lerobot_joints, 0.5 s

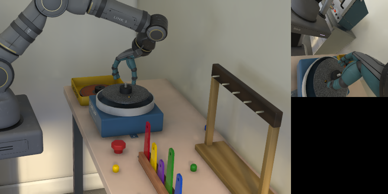R joints -1 34 -16 78 34 98 -139, 460 2 173, 0 0 -100, -50 86 0, 60, tips 13 3 104, 18 75 105, 4 75 105. Torso joints 546. Base. Camera -46 -1359 742, 36 84 -40, 93 -37 5
{"j1.pos": -0.8, "j2.pos": 33.6, "j3.pos": -15.9, "j4.pos": 77.9, "j5.pos": 34.2, "j6.pos": 97.5, "j7.pos": -138.9, "grip.pos": 74, "thumb_x.pos": 12.6, "thumb_y.pos": 2.8, "thumb_z.pos": 104.5, "index_x.pos": 17.8, "index_y.pos": 75.0, "index_z.pos": 105.3, "middle_x.pos": 3.7, "middle_y.pos": 75.1, "middle_z.pos": 105.2, "t1.pos": 545.8, "forward.pos": 0.0, "left.pos": 0.0, "turn_left.pos": 0.0}

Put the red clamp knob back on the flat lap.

{"j1.pos": 11.3, "j2.pos": 25.2, "j3.pos": -23.3, "j4.pos": 91.9, "j5.pos": 36.8, "j6.pos": 92.2, "j7.pos": -138.7, "grip.pos": 73, "thumb_x.pos": 12.7, "thumb_y.pos": 3.7, "thumb_z.pos": 104.5, "index_x.pos": 17.8, "index_y.pos": 75.2, "index_z.pos": 105.3, "middle_x.pos": 3.0, "middle_y.pos": 75.7, "middle_z.pos": 105.1, "t1.pos": 545.8, "forward.pos": 0.0, "left.pos": 0.0, "turn_left.pos": 0.0}
